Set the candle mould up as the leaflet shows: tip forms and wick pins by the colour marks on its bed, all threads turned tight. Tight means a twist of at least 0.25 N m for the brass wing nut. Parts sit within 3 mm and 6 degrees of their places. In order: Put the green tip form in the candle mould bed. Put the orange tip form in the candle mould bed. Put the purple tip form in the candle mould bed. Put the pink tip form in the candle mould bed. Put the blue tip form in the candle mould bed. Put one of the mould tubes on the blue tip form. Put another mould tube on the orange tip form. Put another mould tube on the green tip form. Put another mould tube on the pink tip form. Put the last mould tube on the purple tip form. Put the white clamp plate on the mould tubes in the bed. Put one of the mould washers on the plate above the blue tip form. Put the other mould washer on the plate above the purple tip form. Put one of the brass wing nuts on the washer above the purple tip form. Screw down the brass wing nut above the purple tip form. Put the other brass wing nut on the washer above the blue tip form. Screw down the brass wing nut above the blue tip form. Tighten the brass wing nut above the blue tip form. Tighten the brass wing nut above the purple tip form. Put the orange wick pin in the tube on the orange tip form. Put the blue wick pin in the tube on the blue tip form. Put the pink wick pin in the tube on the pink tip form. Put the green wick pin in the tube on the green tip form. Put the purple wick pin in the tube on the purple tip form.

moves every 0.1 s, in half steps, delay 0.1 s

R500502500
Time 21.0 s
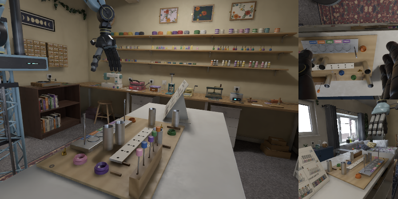C512 R441507481500600500543500590152t500408676i530590678m500590678r470590678e362362444

B505500500
B518500500
B534500500
B545500500
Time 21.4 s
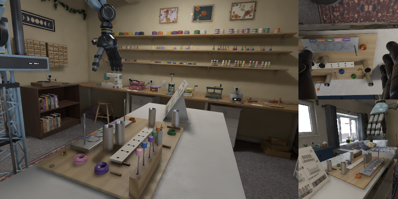C512 R444506479500600500543500590152t500408676i530590678m500590678r470590678e364362442

B550500500
B548500500
B539500500
B524500500
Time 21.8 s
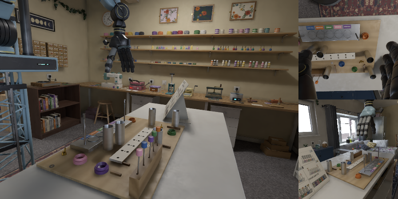C512 R463507470500600500543500590152t500408676i530590678m500590678r470590678e382362434

hold
hold
hold
hold
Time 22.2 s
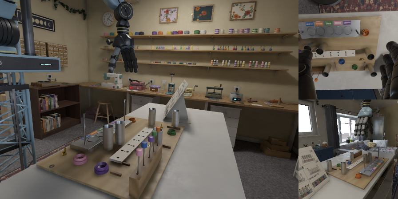C512 R466506469500600500543500590152t500408676i530590678m500590678r470590678e388362431

hold
Ri500505498r500505498
Ri500516492r500516492
Ri500522488r500522488
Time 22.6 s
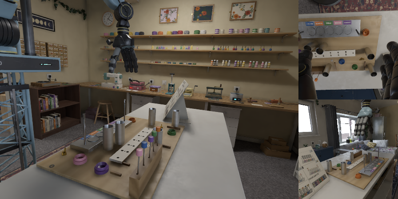C512 R467507469500600500543500590152t500408676i530593677m500590678r470593677e388362431

R500502500i500522486r500522486
Ri500516489r500516489
Ri500512491r500512491
Ri500508494r500508494
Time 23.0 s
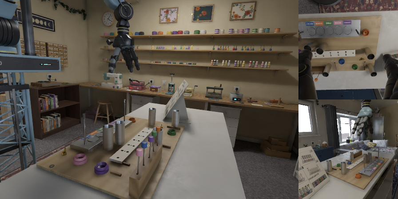C512 R467507469500600500543500590152t500407676i530618662m500590678r470618662e388362431

Ri500505496r500505496
R500500500t500502500m500499500
R504488499500502500500t500505500m500495500
R513478498500504500500t500508500i500501499m500492500
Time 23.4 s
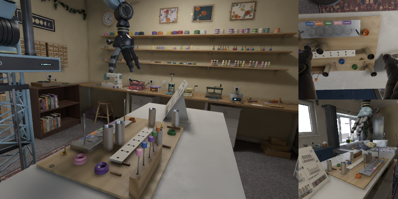C512 R467506469500600500543500590152t500409676i530624658m500589678r470624658e388362431

R536504492500510500500t500509500m500491500
R561546485500516500500t500510500m500490500
R578572481500520500500t500509499m500490499
R580576482500522500500t500508499m500490499
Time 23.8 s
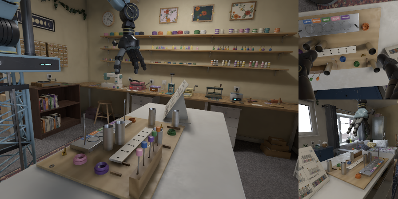C512 R476510466499600500551500586133t500420676i530625657m500577679r470624657e393365431

R576572483501522498500t500506500m500490500
R578572481501522498500t500506500m500490500
R580574482499520498500t500507500m500489500
R578576481499520498500t500508500m500489500
